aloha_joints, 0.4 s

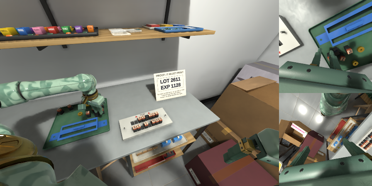R joints 109 55 -80 138 -114 121 -137, 328 -199 1057, -1 0 -100, 0 100 0, 110. L joints 48 85 -51 119 111 -99 70, 374 415 896, 0 0 -100, -11 99 0, 26. Torso joints 298. Base. Head 26 40. Camera 158 37 1343, 69 33 -64, 43 -90 0
[0.832, 1.479, -0.881, 2.085, 1.939, -1.720, 1.225, 0.23, 1.900, 0.953, -1.395, 2.401, -1.984, 2.114, -2.389, 1.00, 0.298, 0.000, 0.000, 0.000, 0.449, 0.700]

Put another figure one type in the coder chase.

[0.762, 1.654, -0.906, 1.820, 2.007, -1.515, 1.186, 0.23, 1.901, 0.952, -1.396, 2.401, -1.985, 2.115, -2.388, 1.00, 0.298, 0.000, 0.000, 0.001, 0.448, 0.700]
